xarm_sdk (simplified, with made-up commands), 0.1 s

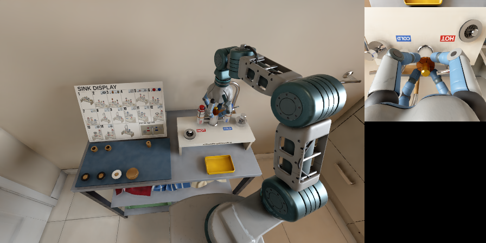R 511 -44 194, 0 0 -100, 71 71 0, 38, tips 0 -28 157, 29 0 157, 0 30 157, -28 0 157. Base. Head -5 50. Camera 17 156 726, 64 -6 -77, -9 -100 0
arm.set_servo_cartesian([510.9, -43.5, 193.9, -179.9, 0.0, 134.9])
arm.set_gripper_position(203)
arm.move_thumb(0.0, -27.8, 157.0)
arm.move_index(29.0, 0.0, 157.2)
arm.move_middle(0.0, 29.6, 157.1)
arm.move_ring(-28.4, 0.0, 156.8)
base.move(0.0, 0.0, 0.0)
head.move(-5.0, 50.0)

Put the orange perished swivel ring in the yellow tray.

arm.set_servo_cartesian([510.9, -43.5, 203.8, -179.9, 0.1, 134.9])
arm.set_gripper_position(119)
arm.move_thumb(0.0, -22.1, 154.8)
arm.move_index(18.7, 0.0, 153.0)
arm.move_middle(0.0, 20.7, 153.9)
arm.move_ring(-20.2, 0.0, 153.6)
base.move(0.1, 0.0, 0.0)
